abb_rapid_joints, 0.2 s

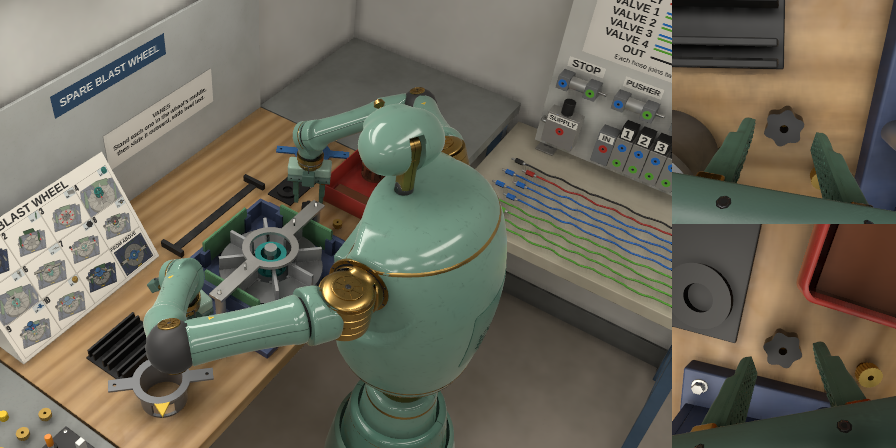R joints 76 61 -84 111 106 -99 -33, 434 -296 28, 0 1 -100, -92 -40 0, 54. L joints 101 53 -117 113 105 -80 65, 427 256 23, 0 0 -100, -32 -95 0, 54. Torso joints 334. Base. Camera -317 1110 1438, 31 -66 -69, -88 -47 5
T_ROB_R: MoveAbsJ [76.0,60.5,-83.8,110.8,106.5,-98.7,-32.7], vmax, fine, tool0;
T_ROB_R: g_MoveTo 54.0;
T_ROB_L: MoveAbsJ [101.3,52.7,-116.9,113.2,105.5,-79.7,65.4], vmax, fine, tool0;
T_ROB_L: g_MoveTo 53.7;
Set_torso [334.0];
Set_base [0.0,0.0,0.0];

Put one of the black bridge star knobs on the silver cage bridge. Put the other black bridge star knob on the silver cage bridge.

T_ROB_R: MoveAbsJ [75.3,60.4,-83.8,110.7,105.2,-97.9,-33.0], vmax, fine, tool0;
T_ROB_L: MoveAbsJ [101.3,52.7,-117.0,113.1,105.5,-79.7,65.4], vmax, fine, tool0;
Set_base [-0.2,0.2,0.0];
